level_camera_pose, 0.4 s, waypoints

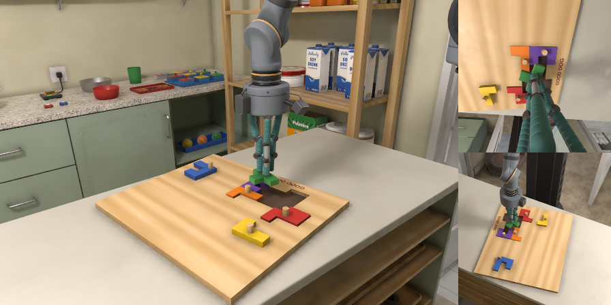R 73 343 751, -1 100 0, 0 0 100, 13. Camera 433, -1 37 93, 100 4 0
R518586438499600500500500600013

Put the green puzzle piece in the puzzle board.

R521593444499600500472499596000
